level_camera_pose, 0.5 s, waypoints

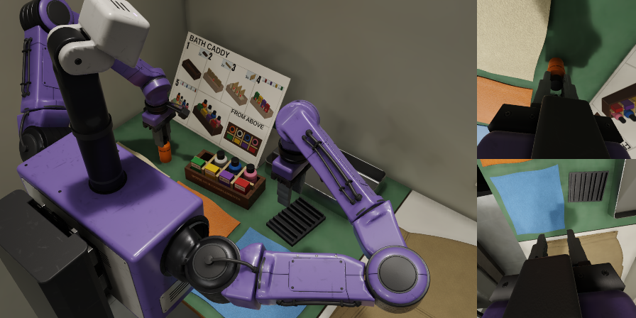R 114 790 690, 0 100 0, 62 0 78, 39. L -237 977 1075, 0 100 0, 55 0 84, 23. Base. Camera 1062, 0 70 71, 100 0 0
R528698423500600500562500578039 L441744519500600500555500584023 B500500500

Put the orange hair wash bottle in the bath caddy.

R529698422 L442721518500600500555500584014
